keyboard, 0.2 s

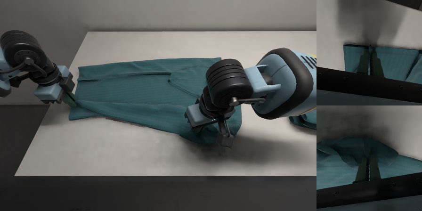R 131 404 174, -1 100 -1, -96 -1 -29, 4. L -306 402 273, 0 100 0, -1 0 100, 6. Base. Head 0 57. Camera 1229, 0 84 54, 100 0 0

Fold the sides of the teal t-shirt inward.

R> r4 z2 L> r3 s1 x1
